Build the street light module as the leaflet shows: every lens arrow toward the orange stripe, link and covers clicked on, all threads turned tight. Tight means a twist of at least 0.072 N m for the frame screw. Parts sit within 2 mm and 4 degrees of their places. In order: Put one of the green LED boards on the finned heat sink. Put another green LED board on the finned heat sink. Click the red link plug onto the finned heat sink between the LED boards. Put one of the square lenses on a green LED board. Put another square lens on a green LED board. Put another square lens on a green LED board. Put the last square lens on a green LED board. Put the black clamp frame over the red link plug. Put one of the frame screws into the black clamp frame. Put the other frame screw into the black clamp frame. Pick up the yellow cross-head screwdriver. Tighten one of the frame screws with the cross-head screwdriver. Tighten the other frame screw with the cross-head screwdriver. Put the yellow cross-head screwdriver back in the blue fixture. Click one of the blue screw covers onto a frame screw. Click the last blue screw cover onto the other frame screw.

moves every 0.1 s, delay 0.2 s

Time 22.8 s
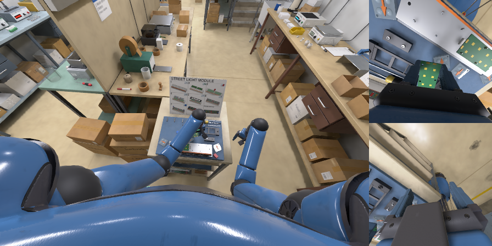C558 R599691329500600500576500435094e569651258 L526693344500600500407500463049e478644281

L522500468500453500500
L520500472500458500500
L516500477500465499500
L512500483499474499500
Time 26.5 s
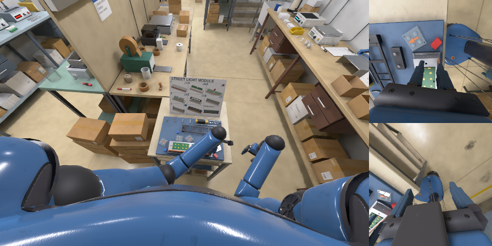C558 R609690304499600501579501439094e564654243 L549694318499600500462500407032e485645271

L520517489499524499500
R500500500500500500500 L509517494499512499500
L502512498
L499506499
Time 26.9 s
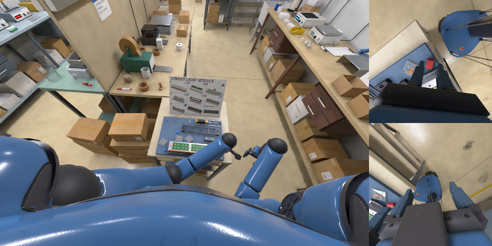C558 R610690302500600500580500440094e563654241 L560699311500600500424500435032e491643270

L500502500500500500500
hold
hold
hold
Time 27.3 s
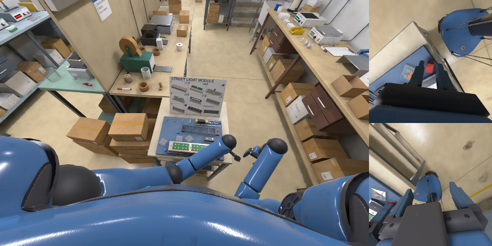C558 R610690302500600500580500440094e563654241 L561701311500600500423500436032e492642270

hold
hold
L499506499
L499511499
L500510499
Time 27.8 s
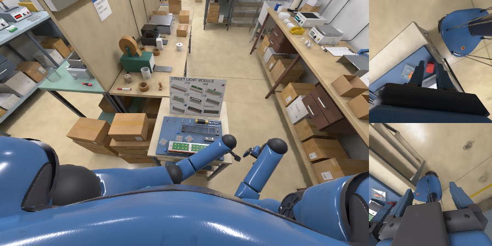C558 R610690302500600500580500440094e563654241 L561701311500600500423500436032e492642270

L501505500
hold
L500500500
L499500500500500499477
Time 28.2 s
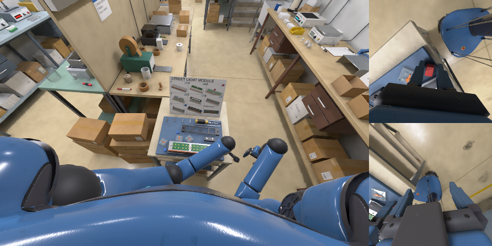C558 R610690302500600500580500440094e563654241 L561705311500600500423500436032e492642270

hold
hold
hold
hold
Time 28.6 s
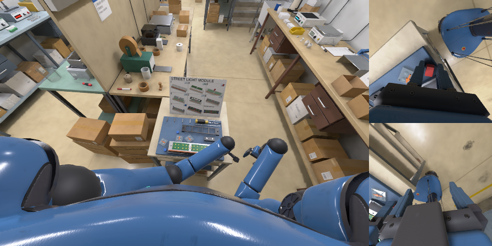C558 R610690302500600500580500440094e563654241 L560705311501600500423500436032e492643270

hold
hold
hold
L500489500
L499477500
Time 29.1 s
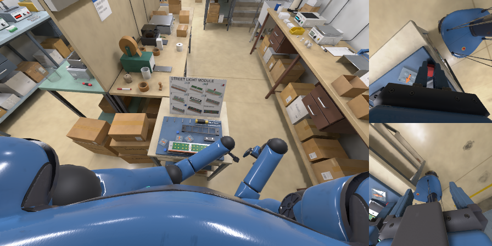C558 R610690302500600500580500440094e563654241 L560705311501600500423500436019e492643270

L495470500500502501500
L489469502500505501500
L480479505500510500500
L469492507500515500500
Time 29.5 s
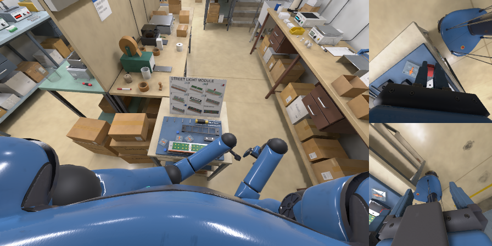C558 R610690302500600500580500440094e563654241 L559695311500600500422501438019e491643270

L457499510500520501500
L448500512500524501500
L445500513500527501500
L445500513500527501500
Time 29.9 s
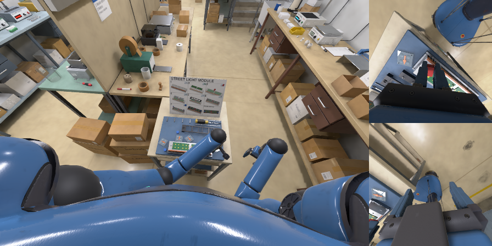C558 R610690302500600500580500440094e563654241 L543691315501600500408501460019e482647268

L452500512500523501500
R500500500 L462500509500519501500
L474500506500513501500
L483501504500508500500
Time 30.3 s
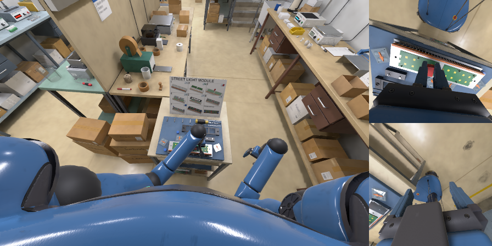C558 R610690302500600500580500440094e563654241 L521691320501600500400501497019e469651263

L492500503501504500500
L498500501
hold
hold
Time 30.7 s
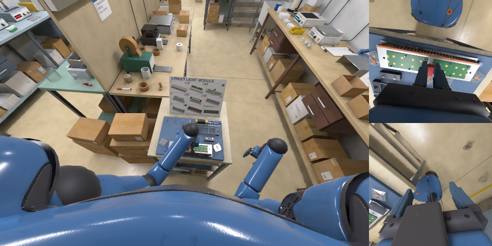C558 R610690302500600500580500440094e563654241 L515691321501600501400501508019e465652261

hold
L500500500499501500500
L500502500499501501500
L500504500
L500506500
L500508499
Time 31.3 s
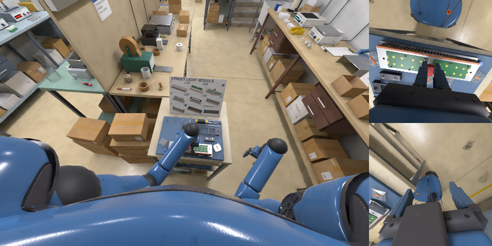C558 R610690302500600500580500440094e563654241 L515692322500600500400500508019e466652262

L500509499
L500509500
L499510500
L499510500
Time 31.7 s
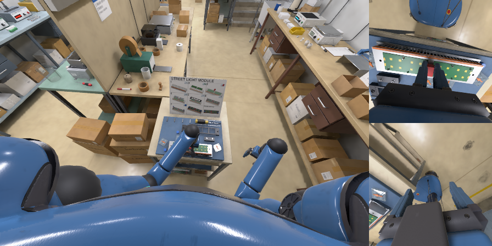C558 R610690302500600500580500440094e563654241 L515694322500600500400500508019e465652261

L499510499
hold
hold
L499507499
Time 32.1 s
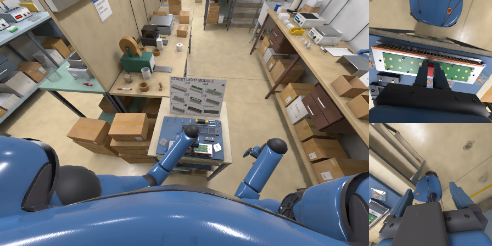C558 R610690302500600500580500440094e563654241 L515695322500600501400500508019e465652262

L499504499
L499501499
L499498499
L499497499
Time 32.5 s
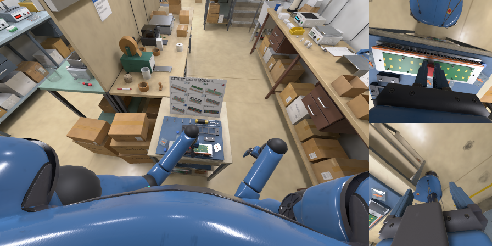C558 R610690302500600500580500440094e563654241 L515695322500600500400500508019e465652261

hold
hold
L500497499500500500510
L500497499500500500508
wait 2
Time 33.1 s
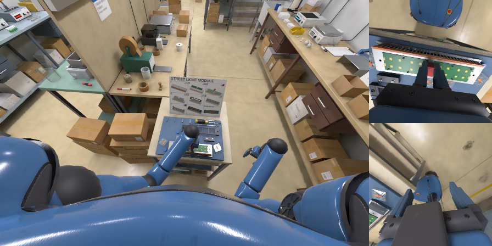C558 R610690302500600500580500440094e563654240 L515695321500600500400500508019e465652260

hold
hold
hold
hold
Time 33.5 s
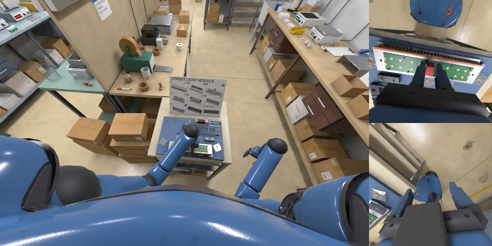C558 R610690302500600500580500440094e563654241 L515694321500600500400500508027e465652261

hold
hold
L499497500500500500532
L499494501500501500500
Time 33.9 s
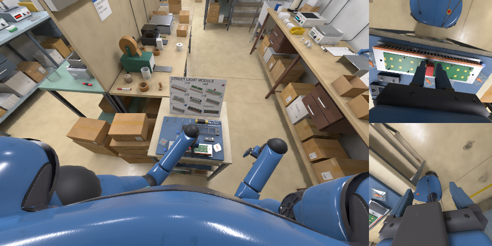C558 R610690302500600500580500440094e563654241 L515694321500600500400500508027e465652261

L500495507500506500500
L501498515500514500500
L502500529500528500500
L503501541500540500500
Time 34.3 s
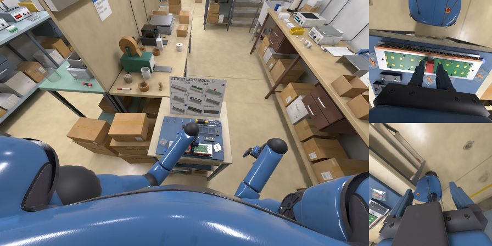C558 R610690302500600500580500440094e563654241 L515692324500600500401500515038e466652262

L502505543500542500500
L502510538500537500500
L501518524500525500500
L501524512501514500500
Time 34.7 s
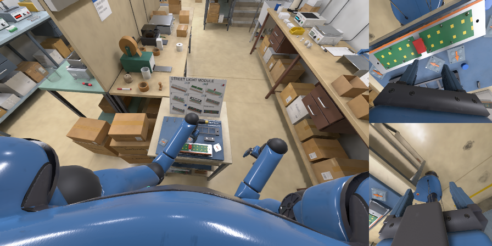C558 R610690302500600500580500440094e563654240 L515694340500600499425501566059e471648273

L500517504
L500506500501501500500
hold
L500500500
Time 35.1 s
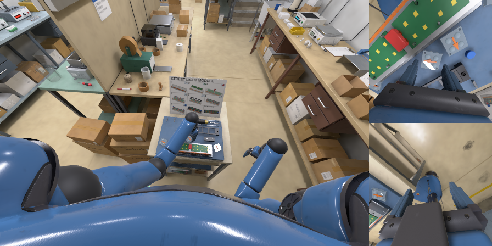C558 R610690302500600500580500440094e563654241 L516702346500600499439500579059e473646278

hold
hold
hold
hold
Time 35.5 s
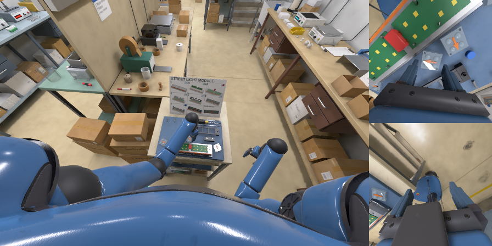C558 R610690302500600500580500440094e563654241 L516702346500600500439500579059e473646278

L500505500
L500511500
L500512500
L500511500
L500506500
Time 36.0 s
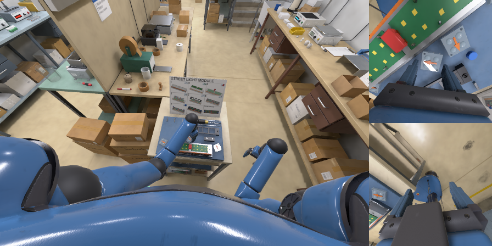C558 R610690302500600500580500440094e563654241 L516704346500600500439500579059e473646278

hold
hold
L499500500500500500479
hold
hold
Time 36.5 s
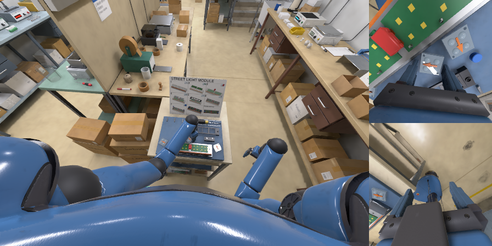C558 R610690302500600500580500440094e563654241 L516707346500600500439500579059e473646278

hold
hold
hold
hold
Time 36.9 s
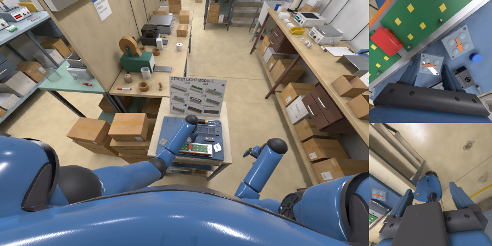C558 R610690302500600500580500440094e563654241 L516707346500600500439500579052e473646278

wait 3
L500489499
L500477499
L498468498500502500500
L495465495500505500500
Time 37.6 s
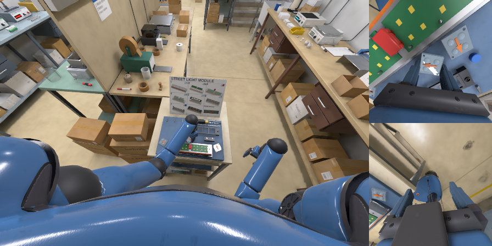C558 R610690302500600500580500440094e563654241 L516706346500600500439500579049e473646278

L490476491500510500500
L485491486499515500500
L480498481499520500500
L476499477500525500500
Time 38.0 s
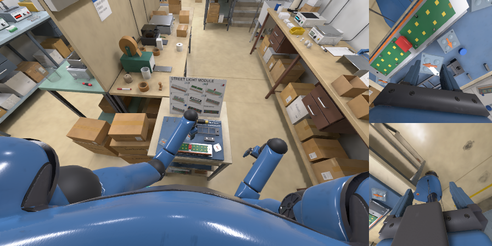C558 R610690302500600500580500440094e563654241 L513693344500600501445500584049e472647276

L473500475500527501500
L474500476500526501500
L478500480500522500500
L483500485500517500500
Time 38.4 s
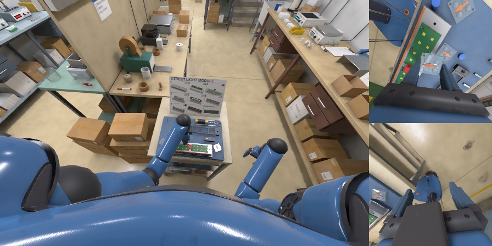C558 R610690302500600500580500440094e563654241 L503692334500600500478500598049e465651266

L489500490500511500500
L494500494500507501500
hold
L500500499
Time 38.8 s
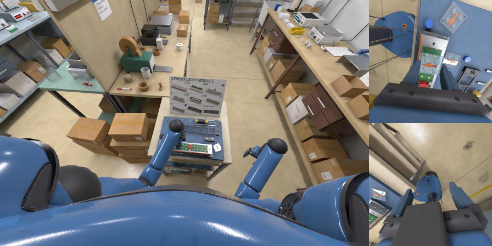C558 R610690302500600500580500440094e563654241 L496692327501600500505500600049e460653258

hold
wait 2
L499500500
L499501501499500499500
L500504501
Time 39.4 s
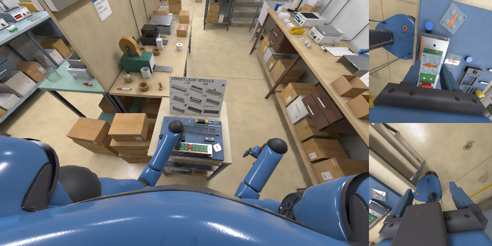C558 R610690302500600500580500440094e563654241 L495692326500600500508500600049e459653257

L500506500500500500500
L500508499
L500508500
L500506500
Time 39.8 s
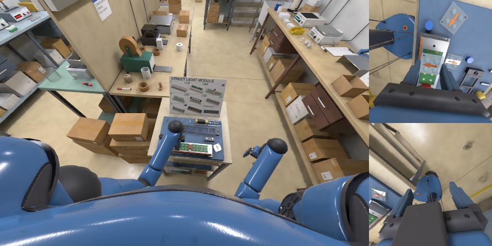C558 R610690302500600500580500440094e563654241 L495694326500600499508501600049e459653257

L500504500
L500502500
hold
L500501499
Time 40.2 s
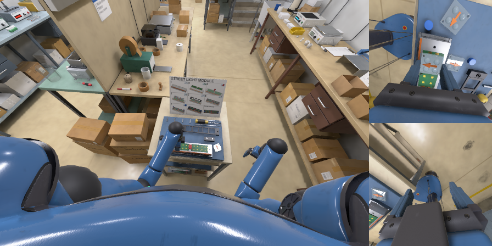C558 R610690302500600500580500440094e563654241 L495697326500600500508500600049e459653257

hold
hold
L500501500500500500510
L500501500500500500508
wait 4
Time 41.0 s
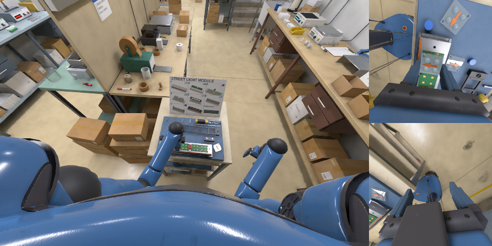C558 R610690302500600500580500440094e563654241 L495697326500600500508500600049e459653257

hold
hold
L500491499
L499485500500499499500
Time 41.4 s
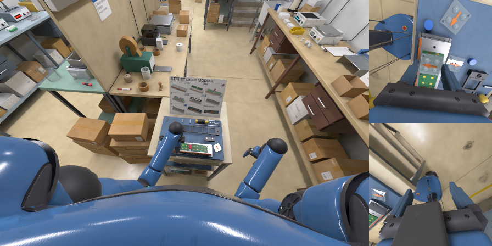C558 R610690302500600500580500440094e563654241 L495697326500600500508500600057e459653257

L494488502500493500500
L487495505500485500500
L475499509500472500500
L464500512500460500500
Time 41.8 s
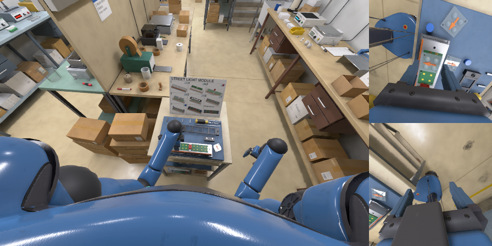C558 R610690302500600500580500440094e563654241 L493693327500600500500500600057e459653257

L458500515500452500500
L456501515499450500500
L462508513499457501500
L472515510500467501500
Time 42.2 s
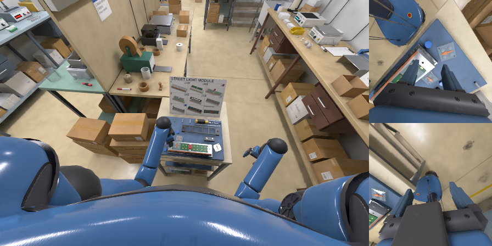C558 R610690302500600500580500440094e563654241 L477693332501600500441501581057e457653257

L484520506501481501500
L493520502500492501500
L498513500
hold
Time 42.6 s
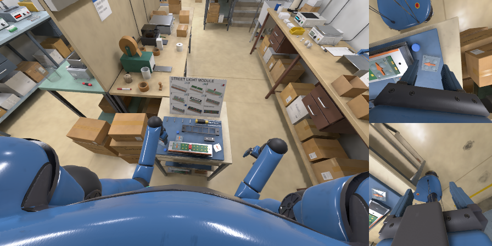C558 R610690302500600500580500440094e563654241 L466700336500600499413501549057e456653258

L500500500501500500500
hold
hold
L501505499
